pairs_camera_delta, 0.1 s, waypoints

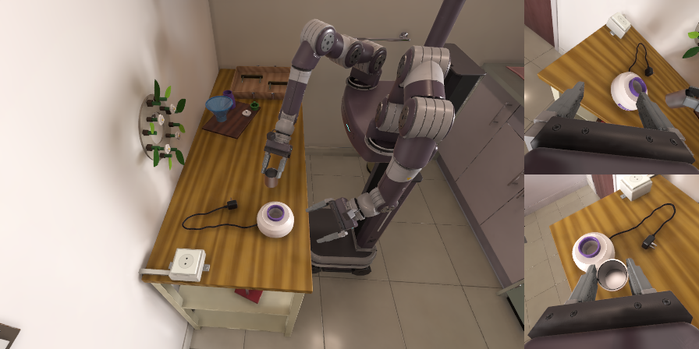R 35 -6 995, -28 95 11, -91 -30 29, 52. L 177 166 855, -80 42 43, -29 -89 34, 94. Base. Camera 897, -1 -66 -75

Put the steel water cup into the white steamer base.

R: position x=+19 y=+49 z=-49 rotation rx=-0.8 ry=-5.8 rz=-6.5 grip=-8 | L: position x=+0 y=+0 z=+0 rotation rx=+0.0 ry=+0.0 rz=+0.1
